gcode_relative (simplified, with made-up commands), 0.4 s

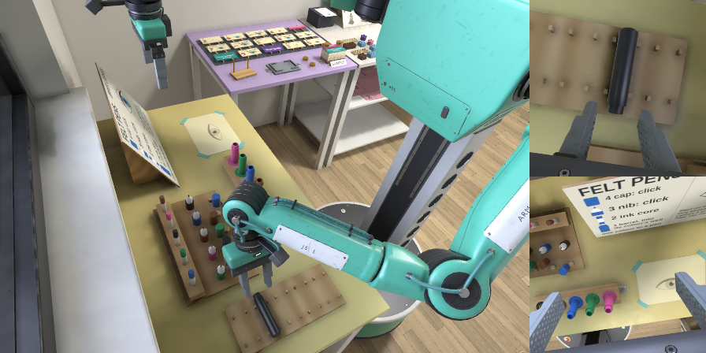R 635 -355 343, 0 0 -100, -8 -100 0, 110. L 616 99 62, 2 34 -94, 100 -8 0, 40. Base. Camera 812 344 733, -41 -55 -72, -85 53 8

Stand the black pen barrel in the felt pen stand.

T2 G91 G1 X1.4 Y17.7 Z-7.9 A0.2 B0.1 C-0.1 S40.4
